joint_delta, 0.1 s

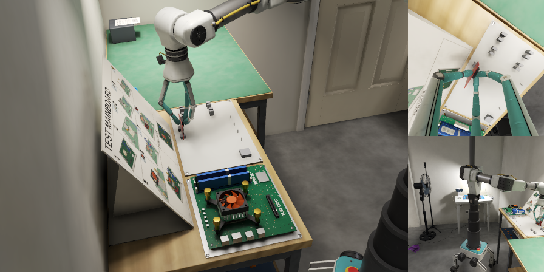R joints 83 18 -94 80 84 -83 -152, 652 -31 46, 0 0 -100, -83 -56 0, 6, tips 0 -16 200, 5 3 200, -6 3 200. Torso joints 413. Camera 211 796 681, 33 -73 -60, -92 -38 -6

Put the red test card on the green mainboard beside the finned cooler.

R500500500500500500500496t500516494i485490491m518489491
